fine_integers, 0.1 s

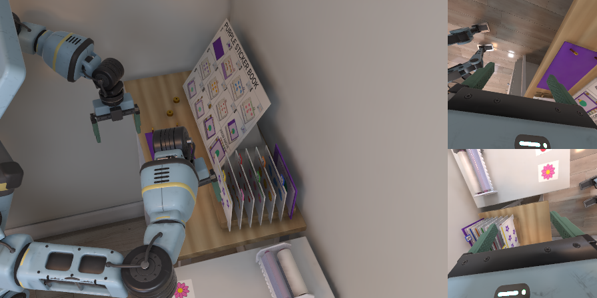R 522 -305 1034, 16 -20 -97, -92 33 -22, 110. L 539 121 913, -4 -15 -99, 96 -28 1, 110. Base. Camera 35 -1000 2154, 43 53 -73, 80 -60 4
52230,-30486,103421,-17663,25426,-4067,11000,53897,12060,91316,24338,18195,-1836,11000,0,0,0

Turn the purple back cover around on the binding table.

52231,-30488,103423,-17663,25426,-4069,11000,53893,12046,91319,24342,18186,-1842,11000,845,230,-25
